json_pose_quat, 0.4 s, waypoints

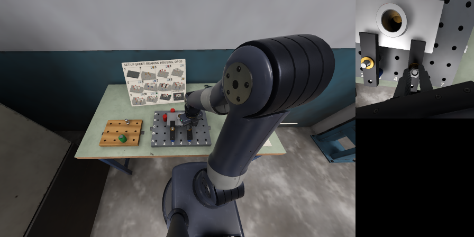R 360 75 105, 0 0 -100, 42 -91 0, 18. Base. Head -1 55. Camera 13 152 694, 57 -1 -82, -2 -100 0
{"arm": {"position": [0.360, 0.075, 0.105], "rotation": [0.001, 0.976, 0.217, 0.000], "gripper": 0.018}, "base": [0.000, 0.000, 0.000], "head": [-0.023, 0.967]}

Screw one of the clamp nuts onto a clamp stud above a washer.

{"arm": {"position": [0.360, 0.074, 0.104], "rotation": [0.001, 0.972, -0.237, -0.001], "gripper": 0.001}}
